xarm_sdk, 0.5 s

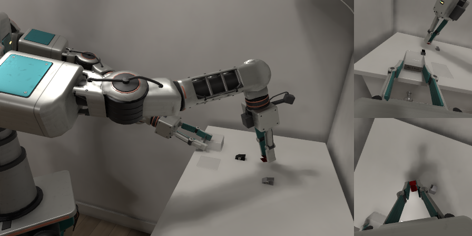R 812 -495 52, 30 -9 -95, -21 -98 2, 21. L 710 -293 18, 67 -67 -31, -71 -71 0, 63. Camera 264 -975 485, 40 82 -42, 90 -44 0
right.set_servo_cartesian([811.9, -495.4, 51.9, 178.5, -18.3, -11.6])
right.set_gripper_position(125)
left.set_servo_cartesian([709.6, -292.8, 18.4, -179.7, -72.2, -45.2])
left.set_gripper_position(371)

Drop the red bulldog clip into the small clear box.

right.set_servo_cartesian([768.0, -385.9, 80.6, 177.4, -6.3, 24.3])
right.set_gripper_position(89)
left.set_servo_cartesian([709.5, -292.9, 18.2, -179.6, -72.1, -45.3])
left.set_gripper_position(317)
